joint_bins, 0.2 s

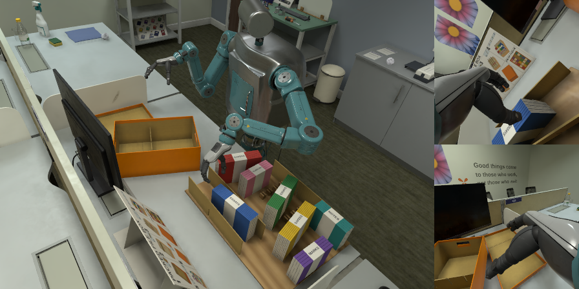R joints 27 6 -1 143 1 -101 61, 495 -222 1062, 56 45 -70, 72 -69 12, 96, tips 15 -12 123, 21 106 124, 4 106 125. L joints 60 70 -54 120 40 -83 48, 495 397 962, -2 28 -96, -99 -14 -2, 64, tips 15 -7 124, 21 -86 125, 4 -86 126. Torso joints 294. Base. Camera 957 1132 1862, -40 -64 -65, -88 48 7

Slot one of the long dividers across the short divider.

128 128 128 128 128 128 128 255 128 128 128 128 128 128 128 128 128 119 147 127 126 122 133 124 171 128 128 128 128 128 128 128 128 128 128 128 128 128
